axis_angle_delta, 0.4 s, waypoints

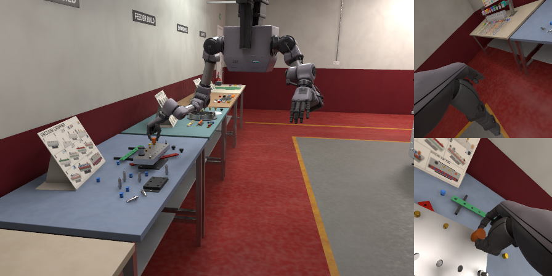R 362 -457 119, 1 1 -100, 9 -100 -1, 10, tips 14 29 124, 22 62 125, 5 45 63, -12 43 56, -28 40 51. L 498 376 336, 0 0 -100, -100 0 0, 96, tips 15 12 123, 26 -105 124, 5 -106 125, -16 -106 122, -40 -102 103. Base. Camera 2029 629 615, -89 -40 -24, -41 91 1

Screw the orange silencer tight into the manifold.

right position: 0.0 0.3 0.1; rotation: 0.00 0.02 -1.00 39.6; thumb: 0.0 -0.1 0.0; index: 0.0 0.1 0.0; middle: 0.0 0.0 0.0; ring: 0.0 0.0 0.0; little: 0.0 0.0 0.0
left position: 0.0 0.0 0.0; rotation: -0.91 0.38 -0.19 0.1; index: 0.0 0.0 0.0; middle: 0.0 0.0 0.0
base: 0.0 0.0 0.0
